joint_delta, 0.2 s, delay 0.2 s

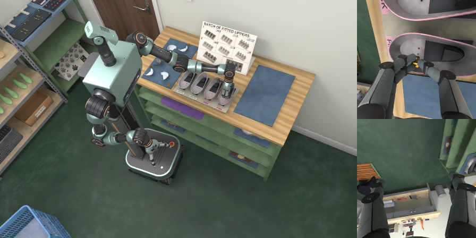R joints -21 9 140 7 -97 -67, 362 -254 166, 37 0 -93, 26 96 10, 126, tips 0 -75 146, 12 74 147, -12 74 147. L joints 40 14 47 20 -91 -109, 595 335 69, -3 -17 -99, 16 97 -17, 2, tips 0 11 145, 12 -9 147, -12 -9 147. Torso joints 876. Base. Camera 894 -737 1726, -29 41 -86, 92 36 -14

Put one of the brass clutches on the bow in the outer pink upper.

L482512492535513470498t500496499i500508496m500505498 B500500500
